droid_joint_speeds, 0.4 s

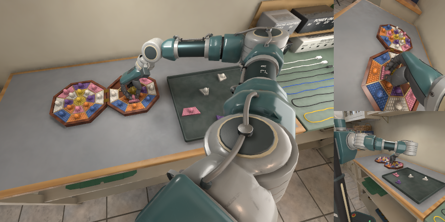R joints 65 75 -79 105 101 -47 -16, 483 -241 838, -15 14 -98, 76 65 -2, 8, tips 14 34 124, 23 57 125, 6 57 126, -10 43 56, -22 41 51. Torso joints 636. Base. Head -46 57. Camera 101 -55 1343, 37 -39 -84, -72 -69 0

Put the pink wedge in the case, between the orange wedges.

[-0.06, 0.12, -0.06, 0.35, -0.73, 0.32, 0.40, 1.00, 0.000, 0.000, 0.000, 0.000, 0.000, 0.000, 0.000, 0.000, 0.000, 0.000, 0.000, 0.000, 0.000, 0.000, 0.000, 0.000, 0.000, 0.000, 0.000, 0.00, 0.00]
